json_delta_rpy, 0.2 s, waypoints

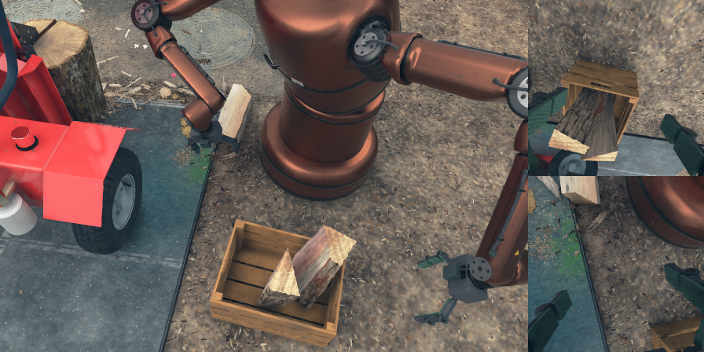R 470 -94 278, -30 -5 -95, -71 68 19, 138. L 362 707 443, 21 -29 -93, 80 60 0, 138. Camera 945 672 1416, -40 -42 -82, -79 61 7

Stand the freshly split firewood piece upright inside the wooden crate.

{"right": {"position": {"x": -27.7, "y": -52.1, "z": -30.0}, "rotation": {"roll": -4.9, "pitch": 4.8, "yaw": -1.7}}, "left": {"position": {"x": 0.0, "y": 0.1, "z": -0.3}}}
